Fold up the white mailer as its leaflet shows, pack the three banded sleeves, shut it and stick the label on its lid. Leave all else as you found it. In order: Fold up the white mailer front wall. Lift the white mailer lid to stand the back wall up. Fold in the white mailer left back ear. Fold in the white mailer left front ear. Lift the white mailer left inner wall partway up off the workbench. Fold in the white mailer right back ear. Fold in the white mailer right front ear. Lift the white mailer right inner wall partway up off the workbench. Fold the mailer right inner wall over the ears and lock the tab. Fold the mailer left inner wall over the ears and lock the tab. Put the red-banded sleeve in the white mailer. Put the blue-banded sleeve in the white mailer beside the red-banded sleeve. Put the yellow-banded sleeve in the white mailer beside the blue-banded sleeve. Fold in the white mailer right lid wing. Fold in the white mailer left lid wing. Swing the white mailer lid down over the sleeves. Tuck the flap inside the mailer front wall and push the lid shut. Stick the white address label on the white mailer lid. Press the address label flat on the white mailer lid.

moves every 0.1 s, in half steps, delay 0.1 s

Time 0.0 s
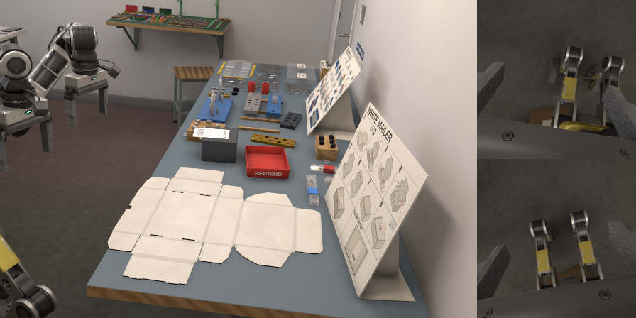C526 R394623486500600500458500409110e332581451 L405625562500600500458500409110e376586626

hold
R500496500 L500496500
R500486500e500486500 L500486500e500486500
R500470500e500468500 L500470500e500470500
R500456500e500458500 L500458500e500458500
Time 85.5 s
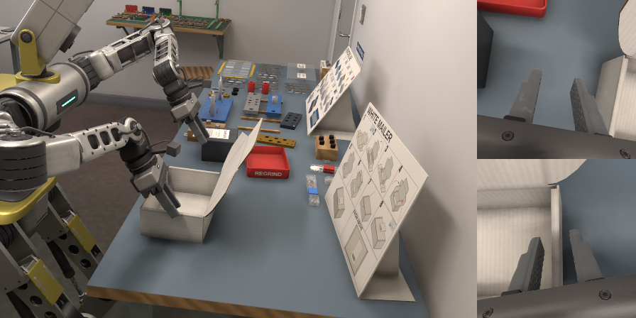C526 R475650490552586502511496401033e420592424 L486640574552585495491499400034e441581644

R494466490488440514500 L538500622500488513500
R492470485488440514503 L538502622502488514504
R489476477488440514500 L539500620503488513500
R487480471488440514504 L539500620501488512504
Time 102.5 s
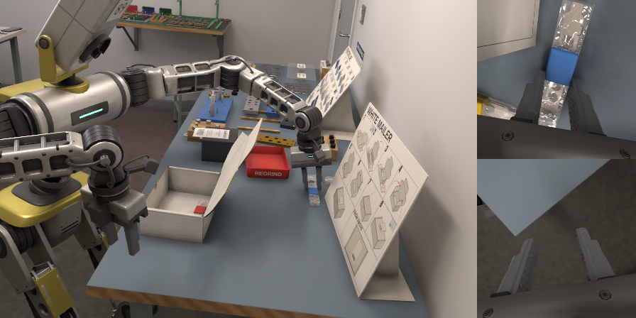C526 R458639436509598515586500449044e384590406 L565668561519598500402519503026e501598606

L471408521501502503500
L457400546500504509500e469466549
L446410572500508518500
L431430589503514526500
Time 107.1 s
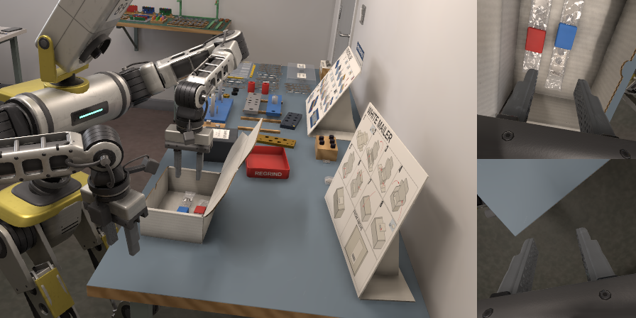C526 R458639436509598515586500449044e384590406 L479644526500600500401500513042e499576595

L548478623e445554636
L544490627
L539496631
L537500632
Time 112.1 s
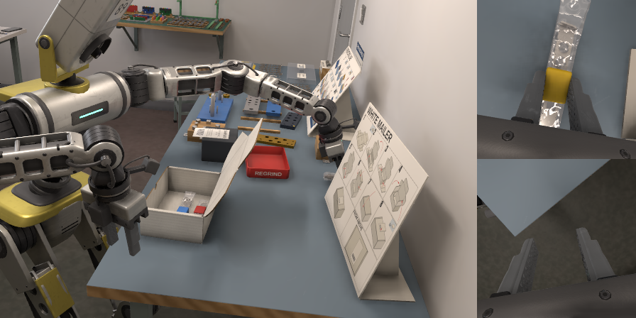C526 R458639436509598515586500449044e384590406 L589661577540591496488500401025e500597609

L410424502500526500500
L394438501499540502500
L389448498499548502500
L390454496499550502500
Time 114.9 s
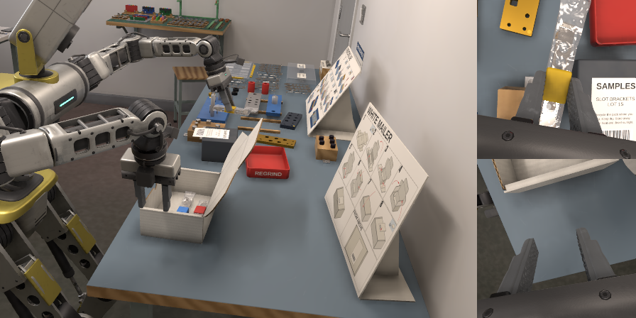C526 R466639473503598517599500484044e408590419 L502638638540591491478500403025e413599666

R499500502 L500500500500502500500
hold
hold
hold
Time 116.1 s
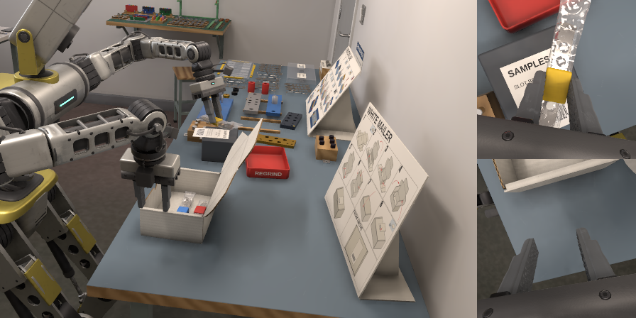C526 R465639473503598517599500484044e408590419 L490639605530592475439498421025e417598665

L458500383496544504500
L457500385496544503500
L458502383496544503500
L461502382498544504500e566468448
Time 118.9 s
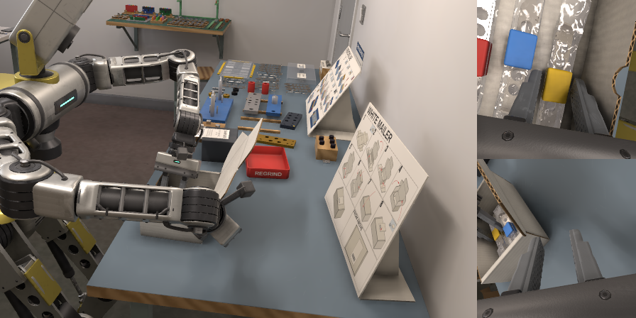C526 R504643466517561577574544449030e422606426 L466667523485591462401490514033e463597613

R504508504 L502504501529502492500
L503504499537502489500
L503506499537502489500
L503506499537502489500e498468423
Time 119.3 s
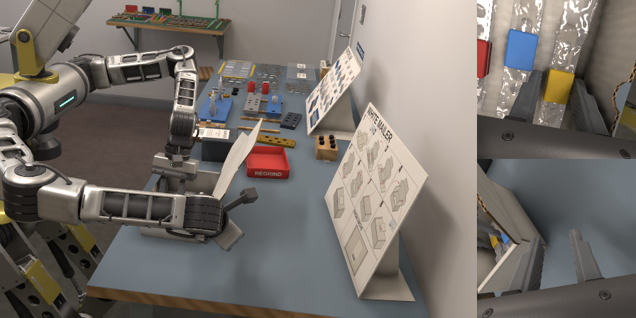C526 R504644466517561577574544449030e422606426 L467668523491598481401493513033e464593604

L503506499534504490500
L500516500521502493500
L499524502
L499522502
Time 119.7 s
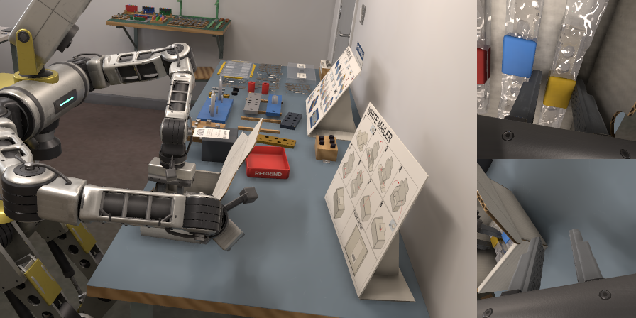C526 R504643466517561577574544449030e422606426 L467669523497600500401497513033e463588590

hold
hold
hold
hold
R505502498
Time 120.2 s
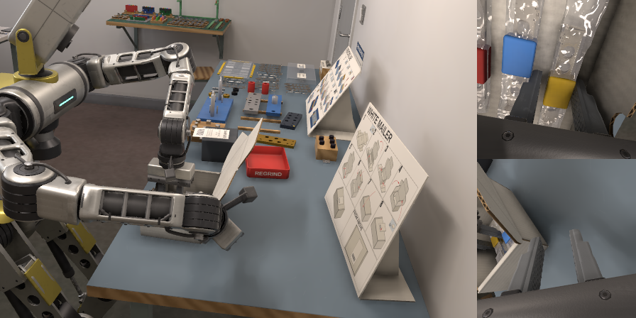C526 R504643467518561577574544449030e422606426 L467669523498600500401498513033e463588590

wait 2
R503500499
hold
R504502500
R505502507
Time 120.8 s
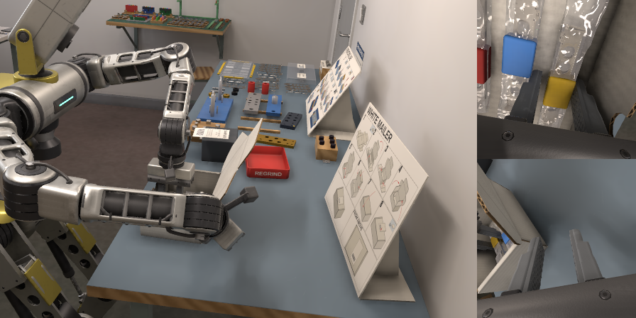C526 R504643466518561577574544449030e423606426 L467669523498600500401498513033e463588590

R504502518500498500514
R500500527503494499500
R494496530504492500517
R478488527507488499500
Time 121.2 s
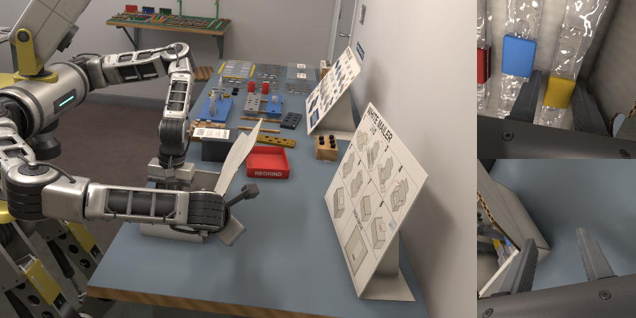C526 R504643471516560578576544451056e424606427 L467669523498600500401498513033e463588590

R464480522510482498508
R463478524512478499500e493514496
R470478532513478500505e503522504
R479478546519482498500e504526506
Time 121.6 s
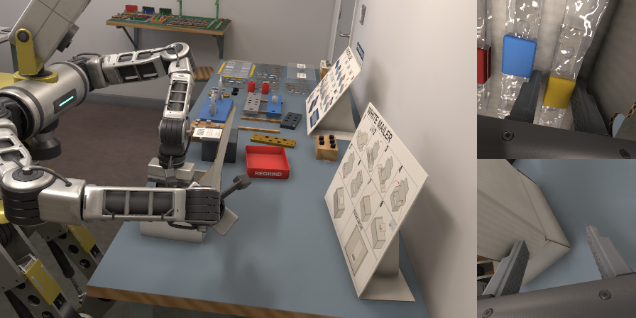C526 R497639476506554584582546465069e422608426 L467669523498600500401498513032e463588590

R492476556524486496497e512532513
R507478566528490494500e521540521
R522480572530494495484e526550533
R530482571531498496500e530552539
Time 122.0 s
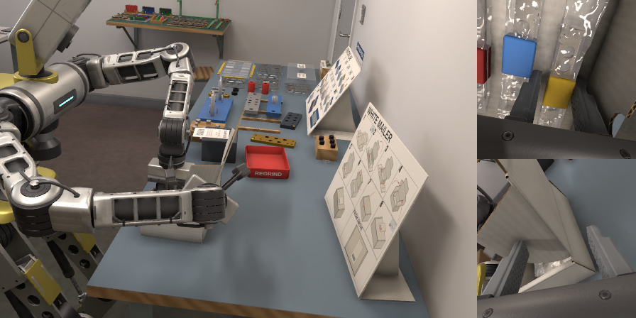C526 R496634488499539592586547481053e425615429 L467669523498600500401498513033e463588590

R530490564530502497476e525552539
R528498543523506498500e514544530
R521502524516506499500e505534521
R513506509509506500500e501518507
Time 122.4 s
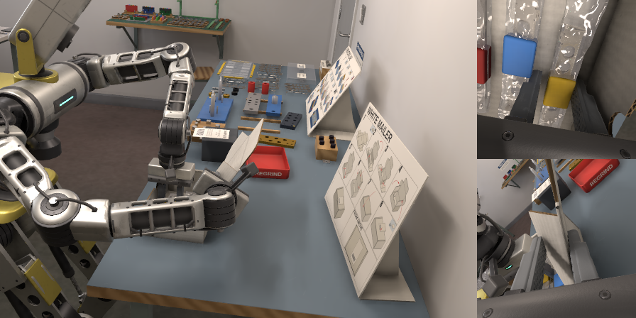C526 R501632499501521598587548489026e430625436 L467669523498600500401498513033e463588590

hold
hold
R503504499500500500490
R503502499500500500490
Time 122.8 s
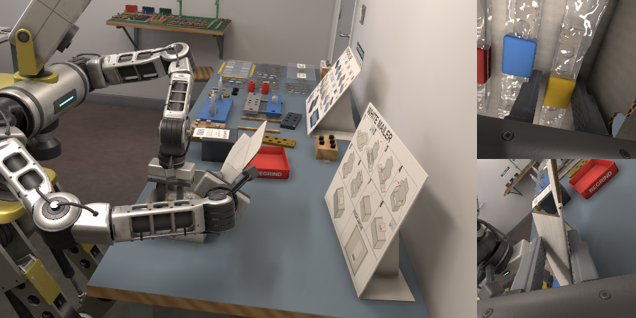C526 R502632500502518598587548489024e430627437 L467669523498600500401498513033e463588590

R503502499500500500492
R503502499500500500492
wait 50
L496506503
L496484503
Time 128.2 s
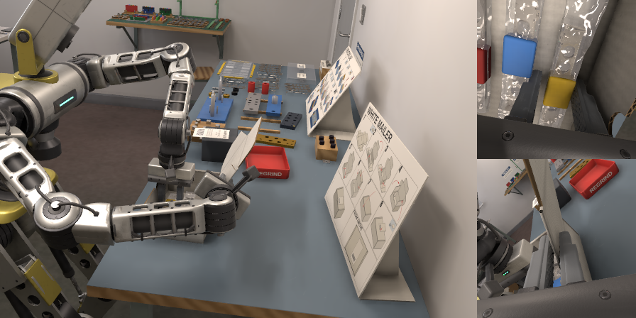C526 R502633500502518598587548489009e430627437 L467669523498600500401498513033e463588590

L499440502
L501396503e485444517
L504382515
L508392533497498501500
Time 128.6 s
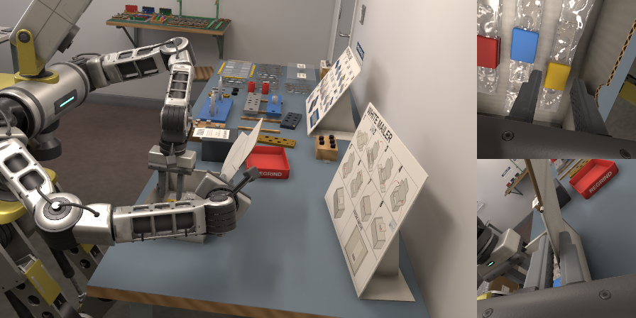C526 R503633499502518598587548489008e430627437 L467654524497600500401497513033e461579594

L516422566484488505500
L526450596470478512497e477506649
L533470613458468517500e461532677
L539478614451464518500e443552673
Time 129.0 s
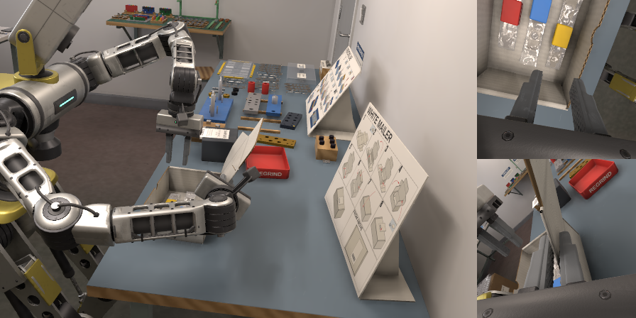C526 R503633499502518598587548489008e430627437 L471640537493599488400494505030e458577613

L556482602449462517500
L577484588451462518500
L597486571450462520500
L606490555451462518500
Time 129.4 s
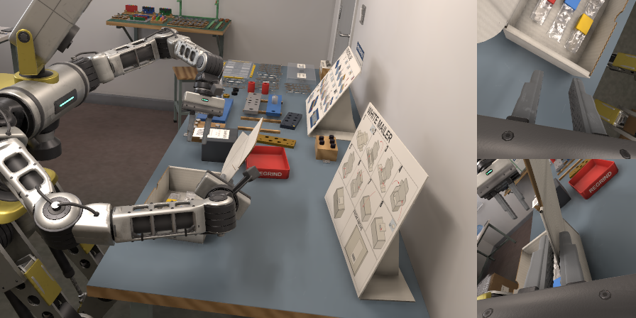C526 R503633499502518598587548489008e430627437 L482635558490586451404479483030e445589643

L614500541454464515500e501542507
L613512525460468513500e518538487
L598540491476482508500e541540458
L575562457492494503514e551536438
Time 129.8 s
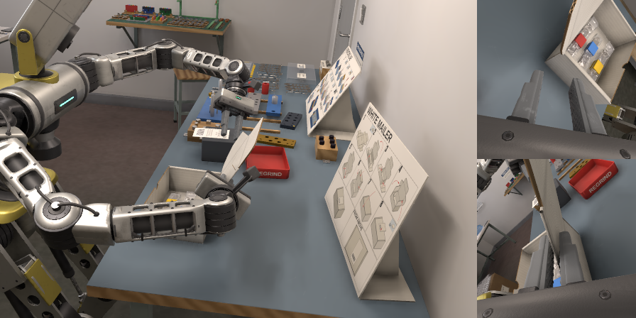C526 R503633499502518598587548489008e430627437 L506635568497564423414459470030e445599646

L535546439498502499500e542526447
L496514445498508499514e521520472
L469486464494514499500
L453478481490518502508
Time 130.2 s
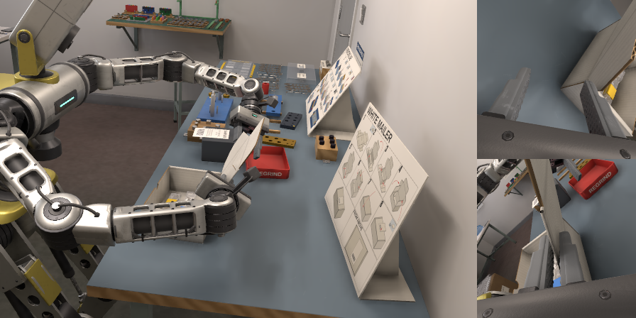C526 R503633499502518598587548489008e430627437 L515643558496560420414457472058e453606636

L453476486488520501500
L458478477488522501504
R503502499500502500495 L468478462490522502500
R503502499500502500495 L477480448490520502496e522520464
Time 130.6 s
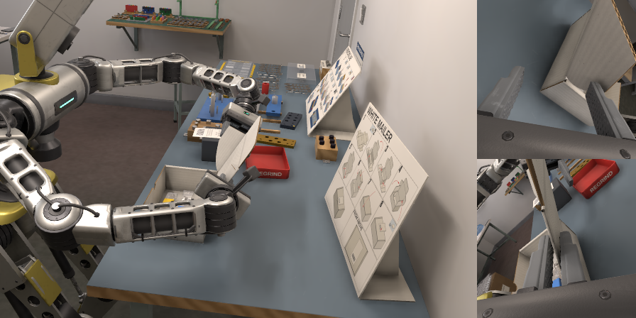C526 R502633500502518598587548490010e430628437 L505638553483552417412454490070e453608636

L490478435490520502500e529524445
L502480429490518502483e535520430
L510482427490514502500e533514425
L511488434493512501476e525516428
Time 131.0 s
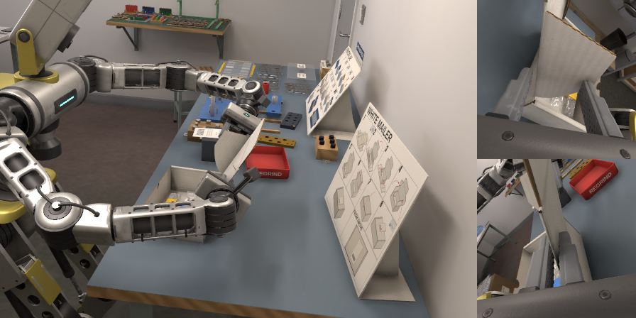C526 R503633499502517598587548489008e430627437 L503634542471547417412453504050e458611626

L511496452
L509500469498502499490
L509502487500500500490
L504502496500500500491
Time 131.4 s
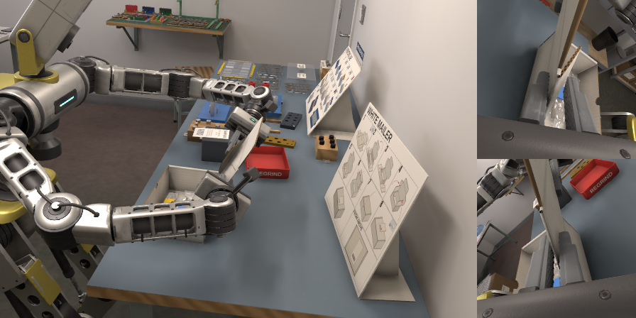C526 R503633499502517598587548490008e430627437 L506633531467544417412453510018e462613615

L501500498500500500492
L499498497501498498495
hold
hold
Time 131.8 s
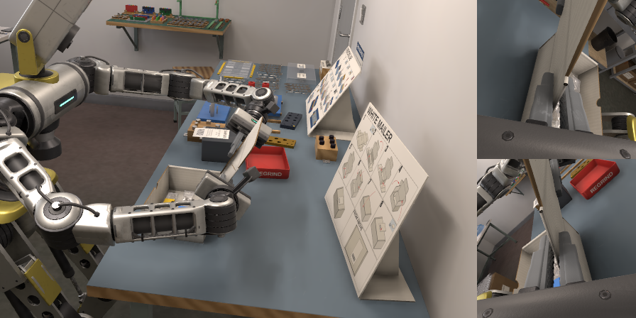C526 R502633499502517598587548490008e430627437 L506633531466544417412453511009e463613613

L501500498
hold
hold
L496500498500498500540
L479494503500498500540
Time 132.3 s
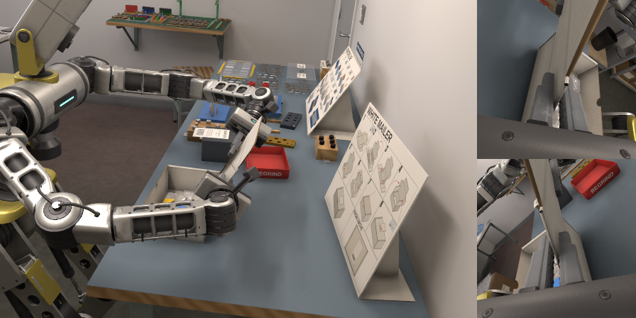C526 R502632499501517598587548491008e430627438 L506633531466544417412453511008e463613613

L462486513501498498540
L469476527501498498532
R499500502499500497500 L488468541
R487496503496500482500 L514458565
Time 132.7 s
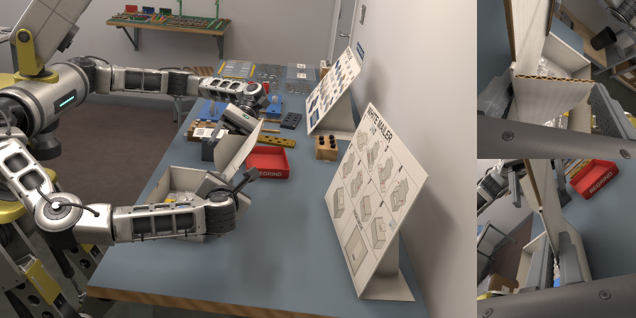C526 R503633499502518598587548490008e430627437 L500630533467544417412453510080e460613621

R477492502495502466500 L528452583503502499500
R470490501495502457500 L514462574513504491500e496460518
R470492503495500457500 L494480553525508481500e491454522
R470496503493500456500 L482488545532510476497
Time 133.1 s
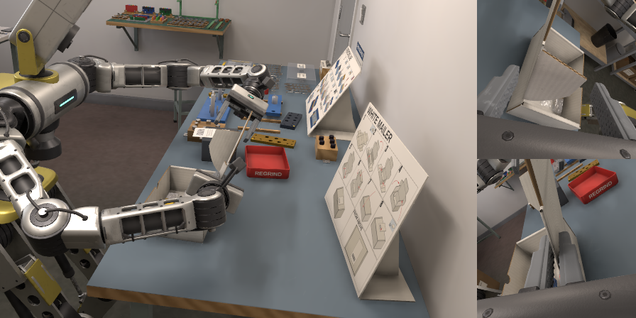C526 R499631500506519598595529488008e425629433 L503621548467548419411455509080e459608626

R470498503495500457500 L480488544535510475500
R468502502495500457500 L479488543535508475500
R467504504496500455500 L478486540532508476500
R467506504496498455500 L476480535532510476500
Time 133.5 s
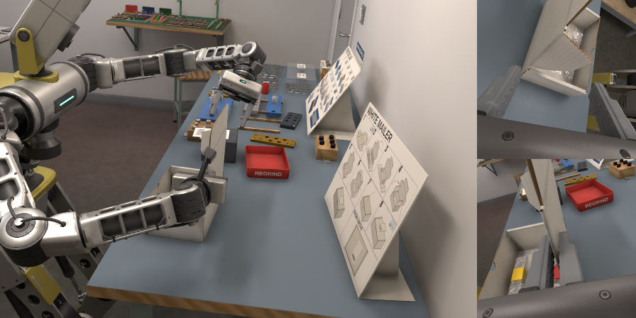C526 R492630501513520597599497487008e416631427 L499618558474572435405470506077e456599631

R470510503495498457500e462510481 L476474526532510476500
R470512503495500457500 L474468507532508476497e490448497
R472514502495500457500 L478466491532508476500e498446481
R472516502495500457500 L484472483534510477500
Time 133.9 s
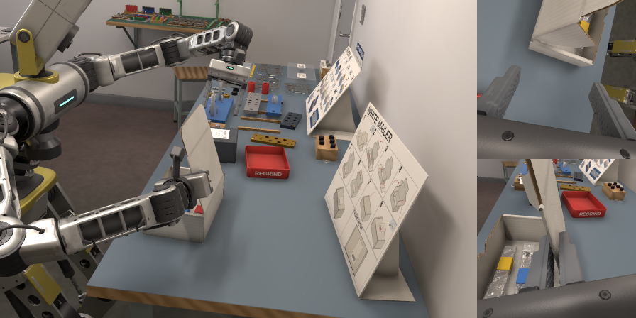C526 R485632502520519596593464488008e408634423 L494613563485588456401487507076e453590633

R475518501496500460500 L489482486531508478500
R484512501496498476500 L495490493519506485500
L496496498507502495500
R502502501500500500500
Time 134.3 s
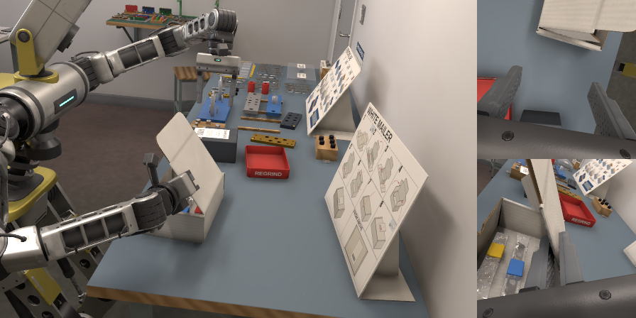C526 R480635502524516596580440490008e401637422 L491608560497597476401500512074e454582628

hold
R500502500
L502500496
L500500478
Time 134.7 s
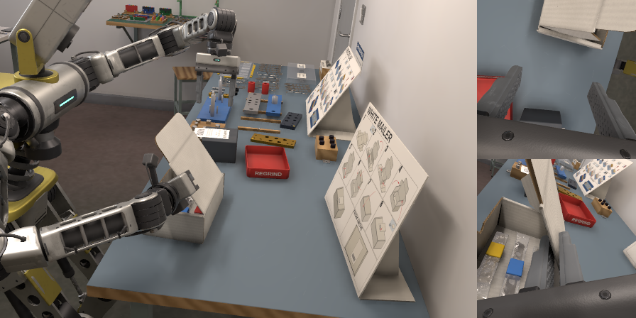C526 R480635502524516596579440490008e401637422 L491608560497597476401500512074e454582628

L496500453500502500500
L493500429500504500500
L492502413e518486437
L492502404500502500500e516482428
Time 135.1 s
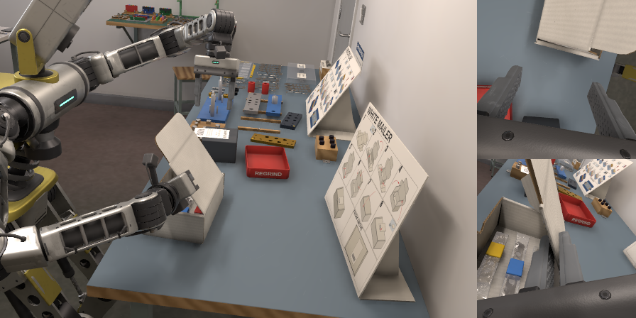C526 R480635502524516596579440490008e401637422 L490608552497597476401500513074e456581621

L490500403500502500500
L485500405
L479502407498502499500
L471504410498504499500
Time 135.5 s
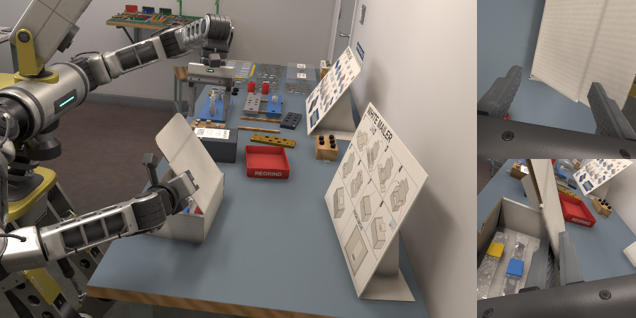C526 R480635502524516596579440490008e401637422 L488609531496597477401500514074e460578605

L465506418e498492441
L459508453e498494472
L459510488e498496508
L458518508
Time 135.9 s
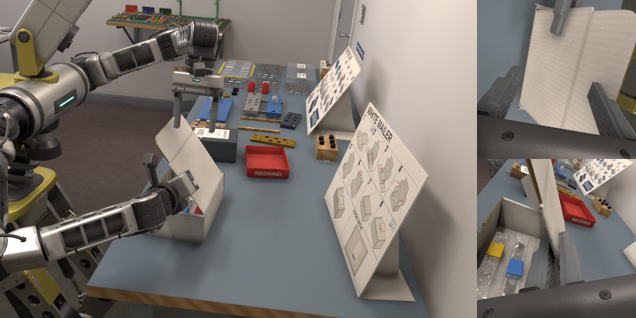C526 R480635502524516596579440490008e401637422 L481610515496597476401500516074e460577593

L458524508
L464534504
L475544505
L485552504
